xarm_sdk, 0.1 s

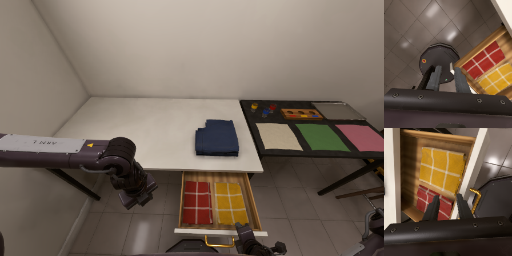R 227 -200 854, 53 -1 -85, -81 -29 -50, 34. L 305 177 993, 0 0 -100, 65 -76 0, 26. Base. Head 0 46. Camera 136 0 1565, 70 0 -72, 0 -100 0
right.set_servo_cartesian([227.1, -200.1, 854.1, -149.4, -9.0, -75.8])
right.set_gripper_position(261)
left.set_servo_cartesian([305.3, 176.6, 993.4, 179.9, 0.1, 40.9])
left.set_gripper_position(201)
base.move(0.0, 0.0, 0.0)
head.move(0.1, 45.8)

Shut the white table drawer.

right.set_servo_cartesian([209.6, -190.2, 833.2, -143.5, -7.7, -79.9])
left.set_servo_cartesian([305.1, 189.6, 993.0, 180.0, 0.2, 42.8])
base.move(0.1, 0.2, 0.0)
head.move(0.1, 45.9)
